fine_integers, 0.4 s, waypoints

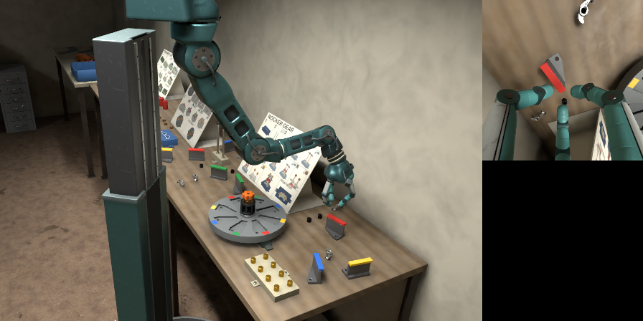R 500 242 127, -2 -2 -100, -98 20 2, 30, tips 0 -25 151, 19 11 150, -19 11 150. Base. Camera 415 -1087 878, -17 89 -42, 98 20 3
49964,24238,12717,19639,-24082,67,2997,0,-2503,15071,1943,1122,15013,-1939,1119,15033,0,0,0

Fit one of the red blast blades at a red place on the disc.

52480,24563,11463,20361,-23885,13,3960,0,-2821,15251,2466,1393,15220,-2459,1389,15239,9,0,2
